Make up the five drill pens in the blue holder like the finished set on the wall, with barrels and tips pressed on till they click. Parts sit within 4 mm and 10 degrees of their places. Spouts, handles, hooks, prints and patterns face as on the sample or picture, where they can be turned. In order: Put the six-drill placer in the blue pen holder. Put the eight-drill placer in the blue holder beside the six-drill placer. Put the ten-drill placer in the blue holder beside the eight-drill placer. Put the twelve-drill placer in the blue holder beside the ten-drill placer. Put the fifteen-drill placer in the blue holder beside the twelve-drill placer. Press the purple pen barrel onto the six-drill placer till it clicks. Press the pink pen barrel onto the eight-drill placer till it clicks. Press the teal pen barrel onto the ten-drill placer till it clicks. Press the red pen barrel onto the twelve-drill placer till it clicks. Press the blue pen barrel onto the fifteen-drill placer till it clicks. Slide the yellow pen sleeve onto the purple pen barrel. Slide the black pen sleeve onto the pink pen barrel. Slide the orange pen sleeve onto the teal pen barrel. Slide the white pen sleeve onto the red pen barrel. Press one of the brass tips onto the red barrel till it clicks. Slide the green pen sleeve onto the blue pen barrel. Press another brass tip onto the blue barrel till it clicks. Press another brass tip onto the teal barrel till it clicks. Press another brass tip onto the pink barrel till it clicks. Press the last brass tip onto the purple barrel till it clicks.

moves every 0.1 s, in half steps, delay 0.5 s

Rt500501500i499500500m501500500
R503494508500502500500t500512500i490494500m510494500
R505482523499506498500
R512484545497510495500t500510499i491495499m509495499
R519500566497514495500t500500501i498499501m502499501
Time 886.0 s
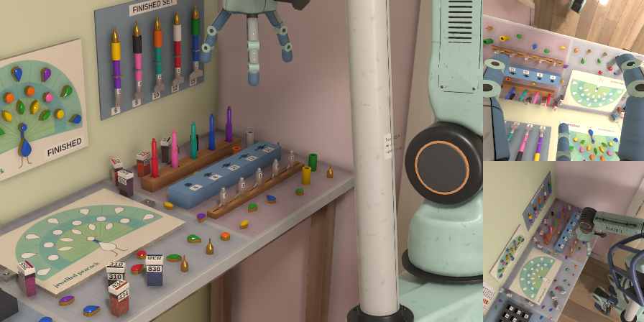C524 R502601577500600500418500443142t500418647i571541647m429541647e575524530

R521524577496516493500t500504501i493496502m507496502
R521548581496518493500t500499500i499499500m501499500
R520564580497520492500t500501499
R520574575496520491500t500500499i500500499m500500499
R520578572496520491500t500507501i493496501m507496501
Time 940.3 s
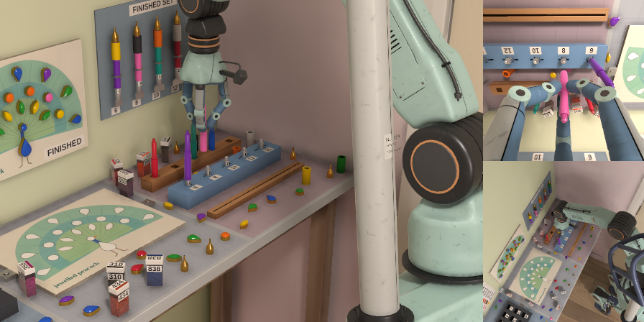C524 R483646618500600500407500463008t500489646i511506646m489506646e538544564

R498506501
R499516503497500499500
R499520503
R499516503
R500512500
R500508500
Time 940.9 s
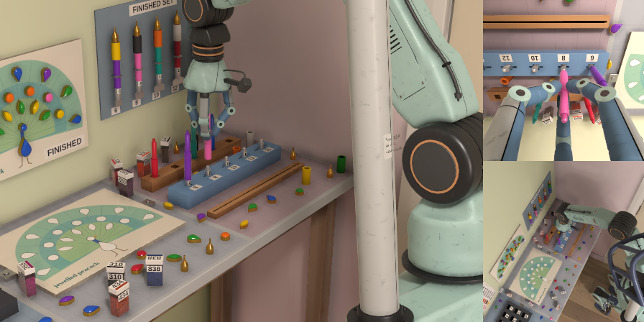C524 R484649617500600500407500463008t500489646i511506646m489506646e539544563

R498512501
R500518500
R500524500
R500532500
R500532500
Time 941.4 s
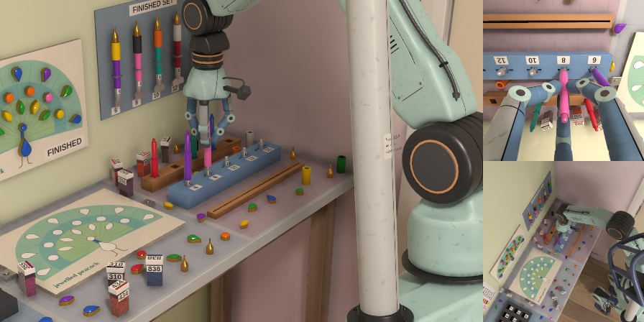C524 R484653617500600498407500463008t500489646i511506646m489506646e537546565

R500524500
R502518499
R500506500
R500500500
hold
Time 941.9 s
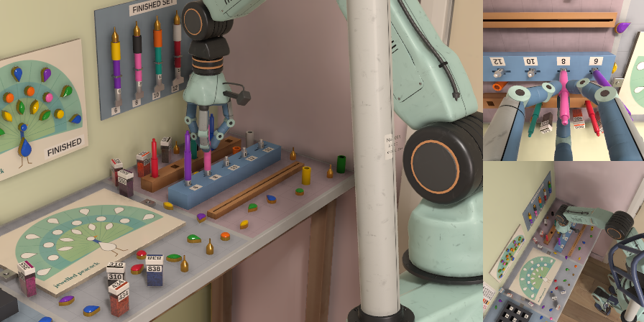C524 R484656617500600499407499463008t500489645i510506646m490506645e537547566

hold
R500500500t500510495i486492491m514492492
Rt500504499i495497498m505497498
R500498500t500499500i501500500m499501500
R500492500t500497500i503502500m497502500
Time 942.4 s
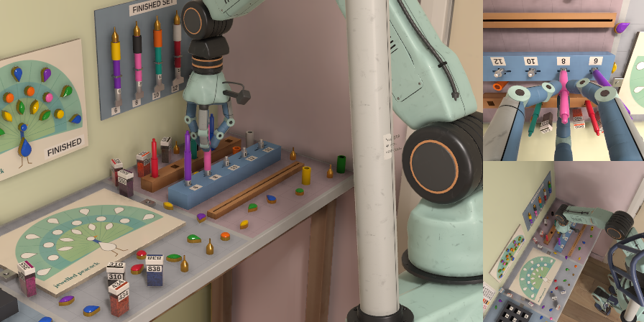C524 R484655617500600499407500463008t500489645i510506646m489506645e537547566

R500468500t500495499i504502499m496502499
R500442500t500493500i506504500m494504500
R501432502i505503500m496503500
R498434508m497502501
R491444530
R483462551
R475494573502500499500
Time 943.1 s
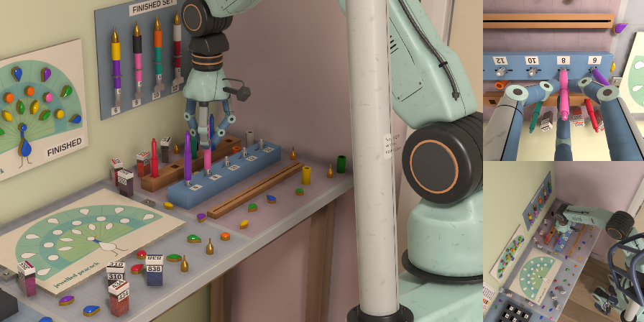C524 R484652617500600498407500463015t500485646i513508646m486508646e538546565

R472522582
R473548579
R478566566
R487570542
R493570519
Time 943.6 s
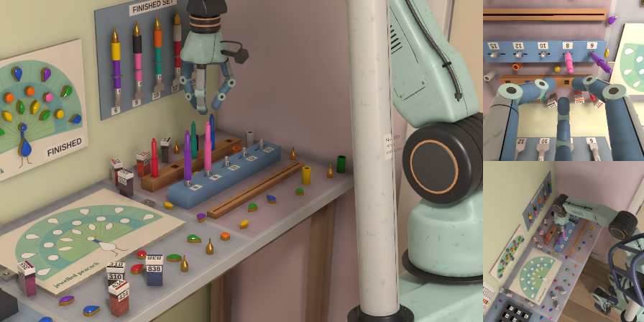C524 R482636623500600499407500463026t500480646i518511646m482511646e539545565

R498572504
R500576500
R500556500
R500528500
R500510500
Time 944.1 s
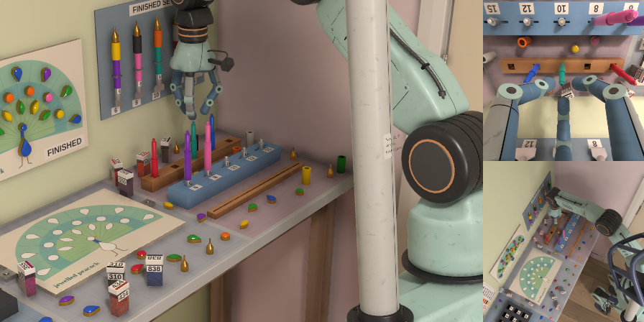C524 R476649642501600499407500463026t500480646i518511646m482511646e530563579

R500502500
hold
hold
Rt500504500i497498500m504498500
hold
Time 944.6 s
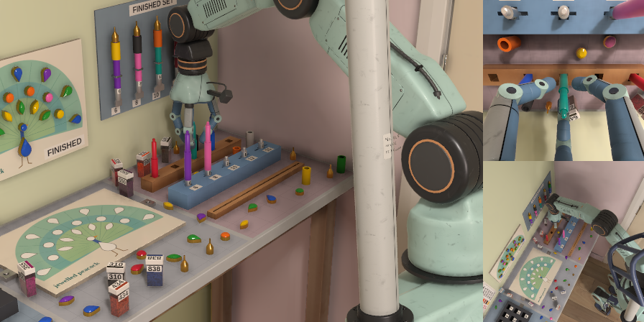C524 R476665643501600499407500463026t500480646i518511646m482511646e528568582

Rt500504500i497498500m504498500
Rt500504500i496498500m504497500
Rt500504500i496498500m504497500
Rt500504500i496498500m504497500
Rt500504500i496497500m505498500
Rt500499500i500499500m501500500
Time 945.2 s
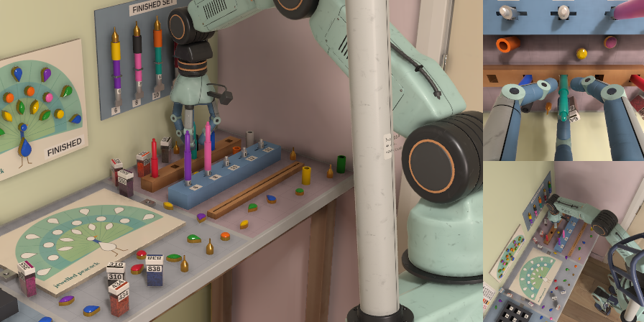C524 R476665643500600499407500463020t500483646i516509646m485509646e528568582

Rt500505497i493496496m508495495
Rt500511494i486492491m514491490
Rt500515492i481490488m519489487
Rm517490489
R502486499
